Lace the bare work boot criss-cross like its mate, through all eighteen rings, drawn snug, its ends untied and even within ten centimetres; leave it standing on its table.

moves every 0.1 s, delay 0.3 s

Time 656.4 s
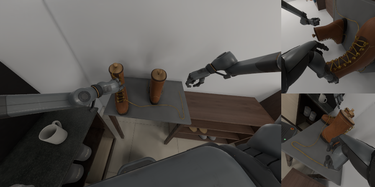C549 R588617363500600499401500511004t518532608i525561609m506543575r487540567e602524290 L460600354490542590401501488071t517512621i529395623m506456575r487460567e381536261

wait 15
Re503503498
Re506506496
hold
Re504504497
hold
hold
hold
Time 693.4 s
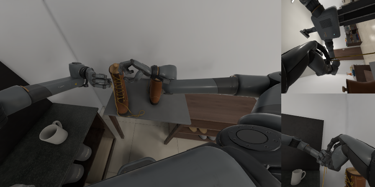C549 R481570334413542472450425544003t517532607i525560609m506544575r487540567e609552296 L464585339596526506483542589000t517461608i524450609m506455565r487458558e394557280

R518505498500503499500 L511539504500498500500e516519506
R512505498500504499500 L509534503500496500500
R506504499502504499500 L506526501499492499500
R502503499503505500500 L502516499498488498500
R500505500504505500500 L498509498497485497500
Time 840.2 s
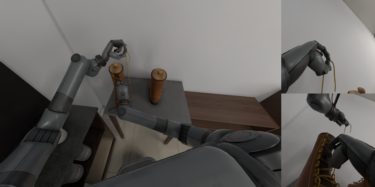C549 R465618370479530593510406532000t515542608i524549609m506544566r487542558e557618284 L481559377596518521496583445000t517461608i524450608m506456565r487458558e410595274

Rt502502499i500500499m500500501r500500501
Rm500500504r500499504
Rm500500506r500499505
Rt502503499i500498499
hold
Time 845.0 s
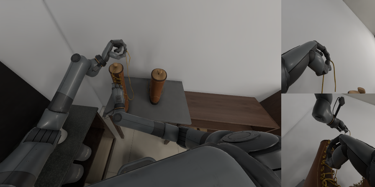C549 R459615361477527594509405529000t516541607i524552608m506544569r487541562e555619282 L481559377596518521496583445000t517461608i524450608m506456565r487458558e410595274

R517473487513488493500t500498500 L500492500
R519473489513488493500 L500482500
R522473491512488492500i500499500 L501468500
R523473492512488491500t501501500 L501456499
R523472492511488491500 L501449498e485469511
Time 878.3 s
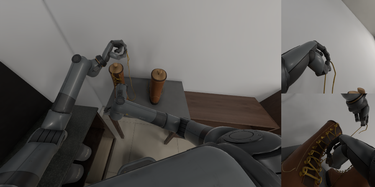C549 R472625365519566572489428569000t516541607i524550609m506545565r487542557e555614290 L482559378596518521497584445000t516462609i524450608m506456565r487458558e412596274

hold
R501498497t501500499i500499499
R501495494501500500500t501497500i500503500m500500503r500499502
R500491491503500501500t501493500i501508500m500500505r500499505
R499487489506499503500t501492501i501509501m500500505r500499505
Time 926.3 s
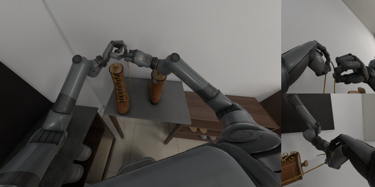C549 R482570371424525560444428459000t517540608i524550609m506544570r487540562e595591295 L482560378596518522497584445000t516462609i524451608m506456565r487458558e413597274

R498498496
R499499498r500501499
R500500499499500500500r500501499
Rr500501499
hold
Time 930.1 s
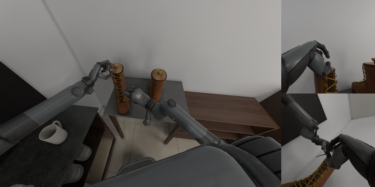C549 R479603336428533561463407506000t517540608i524550609m506544566r487542558e592613251 L458585367574538555506578438003t517468608i525440609m506456575r487460567e380579249

R499517501487513505500 L489519494501497498500
R499513506487513505500 L489520494501498498500
R498508511487513505500e477507491 L488520493501499498500
R498505514488513505500e475508494 L488519494501500498500
R498503516488513504500e474508498 L488519494501501498500
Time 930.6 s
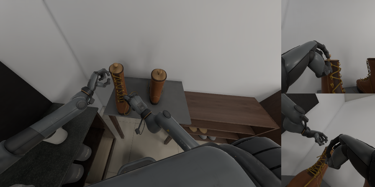C549 R479615335439542567476409535000t517540608i524550609m506544566r487542558e581618236 L451595364571534562514579441003t517468608i525440609m506456575r487460567e381587242

R497502516488514504500e477508504 L489519494501502497500
R497502516488514505500e481507511 L489519494500503497500
R498502516488514505500e483506516 L488520494499504497500
R498501515488514505500e484506519 L488520495498504498500
R498501515488514505500e484505522 L490519496498504498500
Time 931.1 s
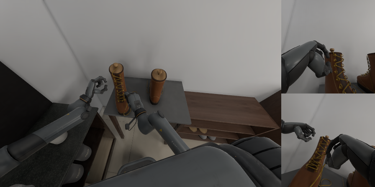C549 R478618342452553569496419559000t517540608i524550609m506544566r487542558e568622234 L445605360572530562517580442003t517468608i525440609m506456575r487460567e380586240

R498501514488514505500e484504525 L494518498498504498500
R498501514488514505500e484503528 L499518501497503499500
R498502514488513505500e482502527 L505518504496502500500
R497501514488513505500e479501525 L510517507496500501500
R494501512490513505500e477499524 L510515508497499502500
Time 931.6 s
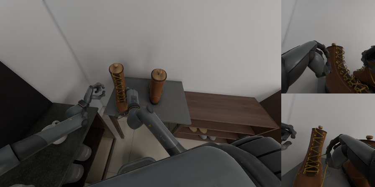C549 R477620351464565567521436573000t517540608i524550609m506544566r487542558e559625245 L440616358578528556516578439003t517468608i525440609m506456575r487460567e380584243

R489501509492511505500e477498523 L509513507497499502500
R485500506494509504500e480497523 L506510505
R483499503497507503500e484496523 L504505503499500500500
R486500501499505502500e491495519 L502502501
R492500501499503501500e497496514
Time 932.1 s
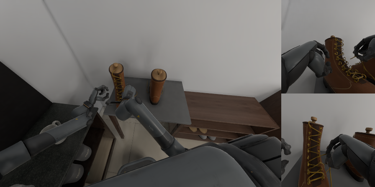C549 R475621357472574561545454577000t517540608i524550609m506544566r487542558e548625259 L444625361578533553514574434003t517468608i525440609m506456575r487460567e384588247

Re500498508
hold
hold
hold
R501502500501501503500e503500502
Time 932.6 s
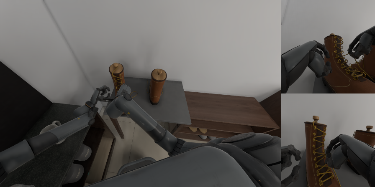C549 R469622358475575561553458574000t517540608i524550609m506544566r487542558e544624268 L445627362578534553514573433003t517468608i525440609m506456575r487460567e385589248

R503505501501503505500e506500504
R505508503501505507500e507499507
R505509504501505507500e508498510
R502509505501504505500e506497510
R500508505500502503500e504497510
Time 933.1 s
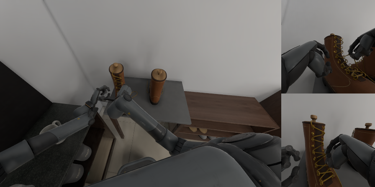C549 R470623359473573562557460572000t517540608i524550609m506544566r487542558e545623269 L445626362578534553514573433003t517468608i525440609m506456575r487460567e385589248

R498505504e503497510
R499504503e503497510
Re504497509
Re504497508
hold
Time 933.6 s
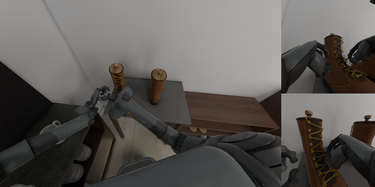C549 R470627361472571565563463568000t517540608i524550609m506544566r487542558e548622274 L445626361578534553514573433003t517468608i525440609m506456575r487460567e385589248

hold
hold
hold
R500498500501499498500
R500497501501498495500
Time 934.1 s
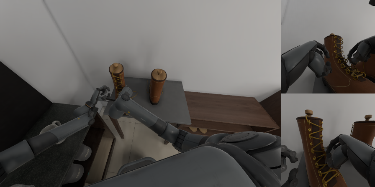C549 R471627361472571565563463568000t517540608i524550609m506544566r487542558e550621277 L445627361578534553514573433003t517468608i525440609m506456575r487460567e385589248

R500495501501496491500
R500494502502495489500
R500496502502496492500
R499498501501498495500
hold
R499500500500499499500
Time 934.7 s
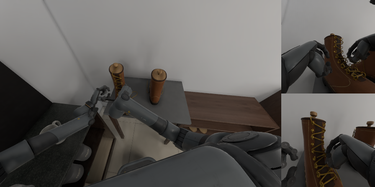C549 R471626362477573565555455571000t517540608i524550609m506544566r487542558e551620280 L445627361578534553514573433003t517468608i525440609m506456575r487460567e385589248

hold
hold
hold
hold
R500500500500500501500 L500500500498500498500
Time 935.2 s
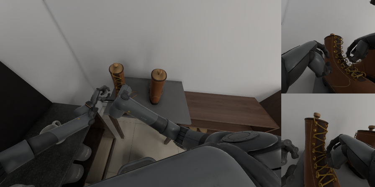C549 R470625362479573564550452572000t517540608i524550609m506544566r487542558e552620281 L445627361578534553514573433003t517468608i525440609m506456575r487460567e385589248

R500501501500499502500 L501500500495500496500
R499502501500498502500 L502501500491500493500
R499502500499498502500 L502501501489500490500
R498502500499498502500 L503501501487500489500
R496502501 L503500501487500489500
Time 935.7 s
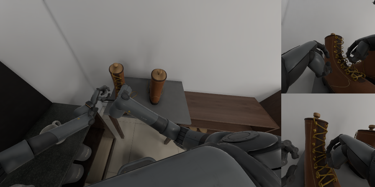C549 R470625363477573564551452572000t517540608i524550609m506544566r487542558e552620281 L445627361579533552516570431003t517468608i525440609m506456575r487460567e385589248

R496502501 L502501500489500490500
R496501500 L501501500492500493500
R496502500500499501500 L501500500496500496500
R495503500
R494504501500498502500
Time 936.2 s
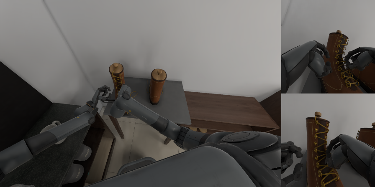C549 R468626363474573563550454574000t517540608i524550609m506544566r487542558e552620281 L447627362585528544527549417003t517468608i525440609m506456575r487460567e384588247

R493504502499497502500
R495503502499497502500 L499501501499500500500
R496502501500498502500t501503498i500497498m500500501r500500501
R498502500500499502500m500500502r500500502
R498501500r500499502
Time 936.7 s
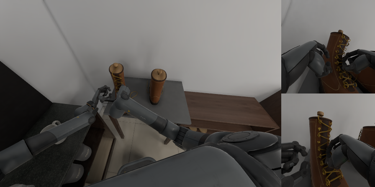C549 R465628363470572562549456575000t517540608i524550609m506544566r487542558e551620281 L447627362586526543529545415003t517468608i525440609m506456575r487460567e384588247

Rm500500502r500499502
hold
hold
L502499500501498502500t500499500i500501500
L505499500502496505500
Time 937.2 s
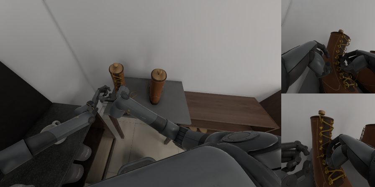C549 R464629364467572561549457576000t517539608i524550609m506544568r487541560e551620281 L447627362586527543529544415003t517468608i525440609m506456575r487460567e384588247

L507499500502493508500e505515486
L509498499502490510500e506516484
L512498499503489511500e505511490
L513498500503490512500e501501501
L511501503502492509500
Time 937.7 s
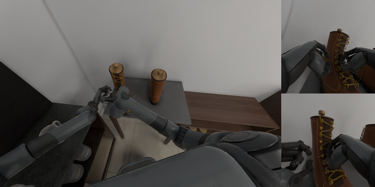C549 R464629364467572561549457576000t517539608i524550609m506544568r487541561e551620281 L449627362579533551532549419002t517467608i525441609m506456575r487460567e385592244

L509503505501495506500
L507504505
L506504504
Rt501504498m500500499 L504502503
Rr500501499
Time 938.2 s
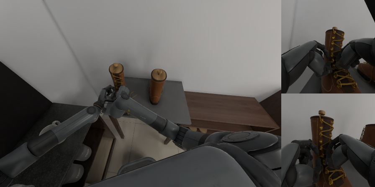C549 R464629364467572561549457576000t517539608i524550609m506544568r487541561e551620281 L454628364565542563535557426002t517467608i525441609m506456575r487460567e387594244

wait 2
Ri500496498
Rm500500499
hold
Rt501505498r500500499 Lt500498500i500503500
Lt500496500i500505500
Lt500496500
Rm500500499 Lt500496500i500505500
Lt500496500i500505500
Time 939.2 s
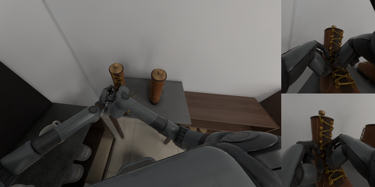C549 R464629364467572561549457576000t517539608i524550609m506544567r487542560e551620281 L455629365565542563535557426001t517466608i525441609m506456575r487460567e388594246

Rr500500499 Li500505500
Lt500496500i500505499
Lt500495499i500505498
Lt500494499
Lt501497498i500503498
Lt501495496i500505496m500500497r500500497
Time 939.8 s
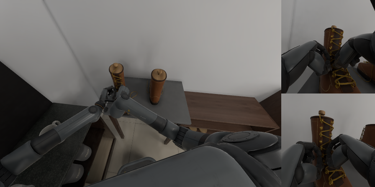C549 R464629364467572561549457576000t517540608i524550609m506544566r487542558e551620281 L455629365565542563535557426000t517461609i524449610m506456575r487460567e388594246

hold
Lm500500497r500500497
Lm500500497r500500497
Lm500500497r500500497
Lm500500497r500500497
Lm500500497r500500497
Lm500500497r500499498
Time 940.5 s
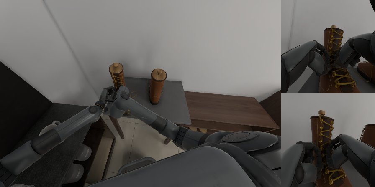C549 R464629364467572561549457576000t517540608i524550609m506544566r487542558e551620281 L455629365565542563535557426000t517461608i524450609m506456571r487460563e388594246

Lm500500497
Lr500499499
Lr500499499
Lr500499499
L499500500m500499500
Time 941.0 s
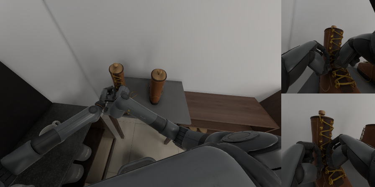C549 R464629364467572561549457576000t517540608i524550609m506544566r487542558e551620281 L455629365565542563535557426000t517461608i524450609m506456566r487459559e388594246

L498500500
L497500499
L496500498
L495500499
Ri500496497 L495500500
Lt501495498
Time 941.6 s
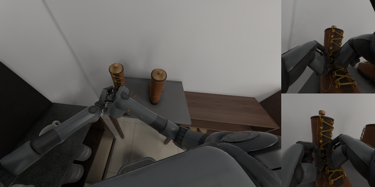C549 R464629363467572561549457576000t517539608i524550609m506544566r487542558e551620281 L455629364565542563535557426000t517461608i524450609m506455565r487458558e387594246

hold
hold
R500500500
hold
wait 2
R500500500
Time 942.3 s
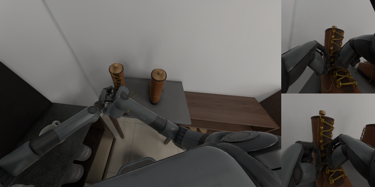C549 R463629363467572561549457576000t517540608i524549609m506544566r487542558e550620281 L454629364565542563535557426000t517460608i524449609m506455565r487458558e387594245

L498500500500500501500
hold
hold
hold
R500500500
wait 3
Ri500497498
Rt501501499i500501499m500500503r500499503
Rt501497500i501506500m500500506r500499505
Rt501495500i501508500m500500506r500499505
Rt501495500i501508500m500500506r500500506
Rt501496500m500500504r500499505
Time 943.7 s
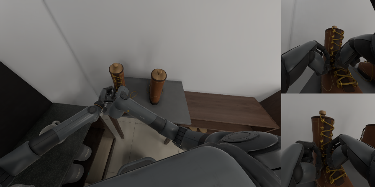C549 R463629363467572561548457576000t517540608i524550609m506544566r487542558e550620281 L454628364565542563535557426000t517460608i524449609m506455565r487458558e387594245

Rt500496500i500504500
Rr500500501
L500500500
R501500501
R503498500t500500501i500501500
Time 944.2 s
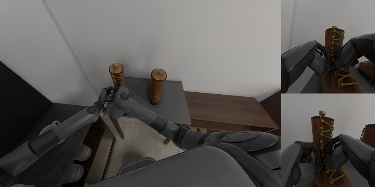C549 R463629363467572561549457576000t517535607i525559609m506544574r487540567e550620281 L453629364565542563535557426000t517460608i524449609m506455565r487458558e387594245

R503495498t501504499i500497499m500500498r500500498
R505493495m500500497r500500497 L498499499
R509492492t500502499i500498499m500500499r500500499 L495498497
R515492491t499498501i500502501m500500501r500500501 L492496496
R522495492t499496501i500503501m500500503r500500502 L488495495
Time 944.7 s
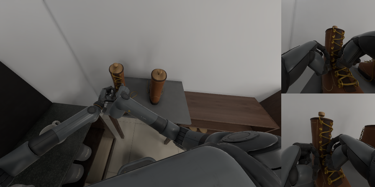C549 R464627362467572561549457576000t518535607i525558608m506544574r487541566e551620280 L453629364565542563535557426000t517460608i524449609m506455565r487458558e387594245

R526498495m500500502 L487495494
R524500497 L488496495
R518501498 L491497497
R510501499 L494498498
L497499499
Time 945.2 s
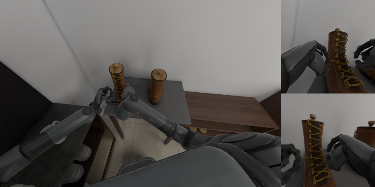C549 R475625358467572561548457576002t517533607i525560608m506544575r487540566e560621276 L448627362565543563535557426000t517460608i524450609m506455565r487458558e384592241

R501501501
hold
hold
hold
R499497499501500501500 L500499500502500501500
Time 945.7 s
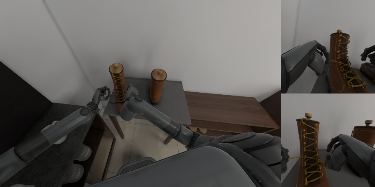C549 R479625358467572561548457576002t517533607i525560608m506544575r487540566e564621275 L445626361565542563535557426000t517460608i524450609m506455565r487458558e383591239

R498494499503499504500 L499498499504501504500
R496490500505498507500 L497497499507502508500
R494487500506498509500 L495495499510502510500
R494485500507497511500 L495494499512502511500
R493485500507496511500 L495491499513503513500
R494484501507496511500 L495489499514503513500
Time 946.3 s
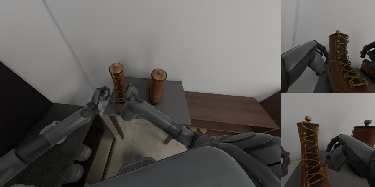C549 R478623358462567564550457575002t517533607i525560608m506544575r487540566e565621274 L445625361563543565530564429000t517460608i524450609m506455565r487458558e384592238

R494484501507496512500 L495487499514503513500
R493484500506496512500 L496485499513503513500
R493484500506495511500 L496484500513503513500
R493484501506494511500 L496482500513503513500
R494485501505494511500 L496480501513503513500
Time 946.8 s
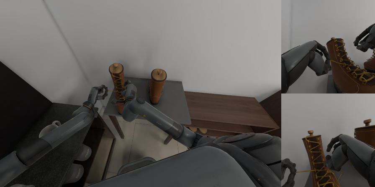C549 R473613359446549568554458573002t517533607i525560608m506544575r487540566e567621273 L442620360557540572509584446000t517460608i524449609m506455565r487458558e383591238

R494485501505494511500 L497478501513504513500
R493485501505494511500 L498478501513504513500e494484507
R493484501504493510500 L498475502513503513500e494484507
R493484501503493510500 L499473502513503512500
R493484502503493510500 L500472502513503513500
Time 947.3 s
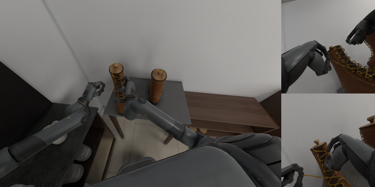C549 R469604359431529566555462574002t517533607i525560608m506544575r487540566e568620273 L440609361552535578483593469000t517460608i524450609m506455565r487458558e380585240

R493484502503493510500 L500471502514503513500
R493484501503492510500 L500468503514504513500
R493484501502491509500 L501466503513504513500
R493484502502491509500 L501463504513503513500
R493484502501492509500 L502461504513503513500
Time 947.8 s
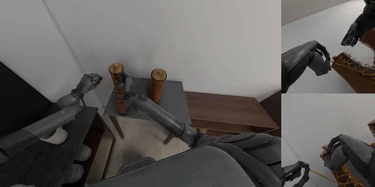C549 R464595360419510558552467579002t517533607i525560608m506544575r487540566e568620275 L439594362549527583459591494000t517460608i524449609m506455565r487458558e377577243

R493484502501492508500 L502459503512503513500e496476507
R493483502501491508500 L502457502512503512500e497476508
R493484502500491508500 L503455502512503511500e498477508
R493484502500491507500 L504457502511503511500
R493486502500491506500 L503461502510503510500
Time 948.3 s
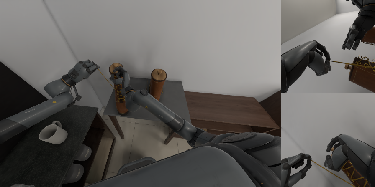C549 R460585361411494544544473585002t517533607i525560608m506544575r487540566e568618279 L440574364548518586438577518000t517460608i524449609m506455565r487458558e375567246

R495488501500493505500 L503467502508502507500
R497492500500496503500 L502478501505501504500
R498495500500498502500 L501488500502501502500
hold
L500499500
